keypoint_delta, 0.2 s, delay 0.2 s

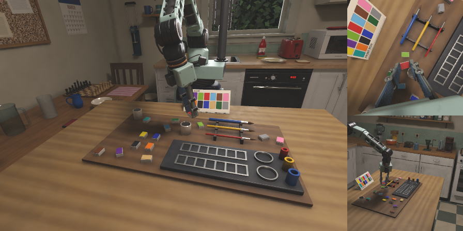R 54 286 610, 25 96 13, 44 1 -90, 31. Base. Camera 383, -2 45 89, 100 4 0

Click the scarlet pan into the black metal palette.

R527508406530501440484500491 B500500500
